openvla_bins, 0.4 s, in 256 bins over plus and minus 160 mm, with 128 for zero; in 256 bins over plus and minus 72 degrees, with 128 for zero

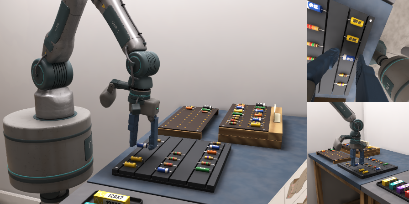R -57 126 1006, -11 96 27, -93 -20 32, 50. Camera 394, -1 -97 -23

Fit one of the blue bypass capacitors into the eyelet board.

148 96 173 128 128 128 124
